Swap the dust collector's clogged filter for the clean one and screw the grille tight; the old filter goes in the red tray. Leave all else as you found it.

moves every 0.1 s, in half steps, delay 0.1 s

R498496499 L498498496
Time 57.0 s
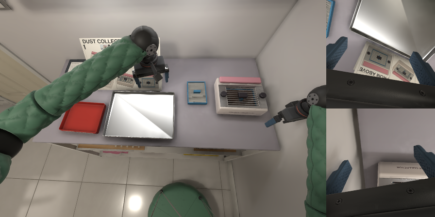C565 R623661305500600500402500481110e616651187 L484634344500600500402500480110e383591269

B501504498
L498496499 B503514494
R495496496 L496496499 B506526488
B509538483
B511547480
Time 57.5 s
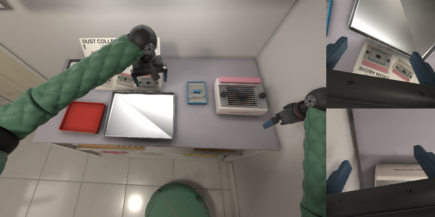C565 R617661302500600500401500484110e606651184 L479633345499600500401499484110e374591273

B512552477
B513555476
B513554477
B511547479
B509537484
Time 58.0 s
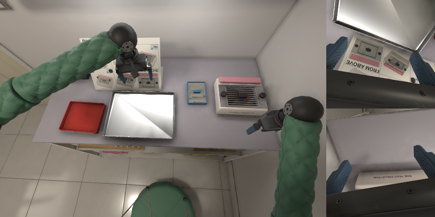C565 R598661295500600500400500492110e579651178 L464634350500600500400500492110e357591287

B506526489
B503513494
B501506493
B499506484
B498511471
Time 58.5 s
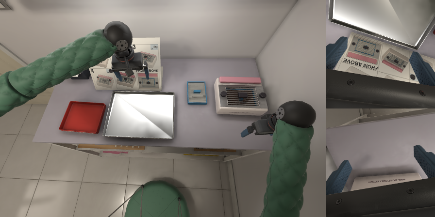C565 R596661290500600500400500497110e570651174 L465634351500600500400500497110e353591293

B498516458
B499521446
B499524438
B498526431
B498528427
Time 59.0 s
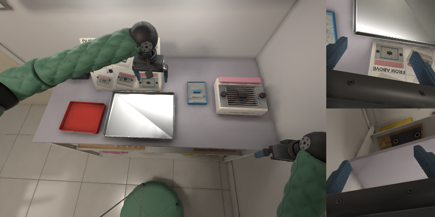C565 R605661260500600500402500518110e556651152 L489634347500600500402500517110e368591314

B498529426
B498528426
B499526432
B499523440
B498519452
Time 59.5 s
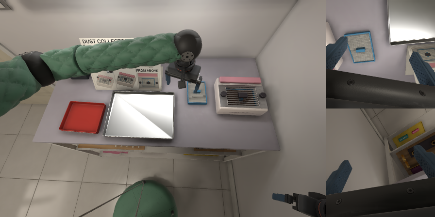C565 R609661222500600500409500542110e534651130 L519634335500600500409500542110e394591334

B498515463
B499509476
B500504489
hold
hold
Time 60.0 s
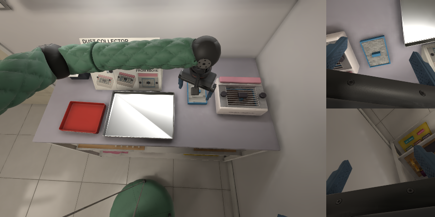C565 R608661210500600500413500549110e526651125 L527634331500600500413500549110e402591339

hold
hold
hold
R499496517500512500460e517502520 L506502502500518500460
R502496541500526500460e530502533 L516508506501538498460
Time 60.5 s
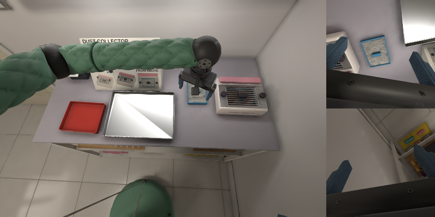C565 R608661212500600500415500552110e527651126 L528634331500600500415500553110e403590339

R506496568500542500460e547502547 L529514511501562498460
R508496587500558500500e559500557 L540518515500580500460
R508494603501568498500e565498569 L544520516500592500478
R509492614501574498500e565496585 L546522517500600500500
R508492619501578498460e559496595 L546522517500602500500
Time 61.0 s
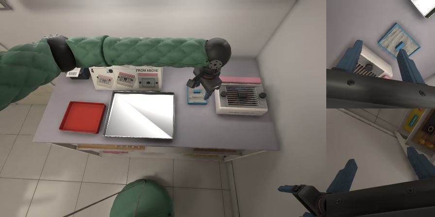C565 R611661236500600499455501589070e541650141 L539640335500600500475500597048e413583342

R507490617503578500500e548496605 L544518519501600498500
R508490619503578500500e538496614 L546520517500602497500
R508492619501578498500e524494624 L546522517500602500500
R508494616501576498500e508494631 L546520517501600498500
R508492619503578500500e488492646 L547520516501602498500
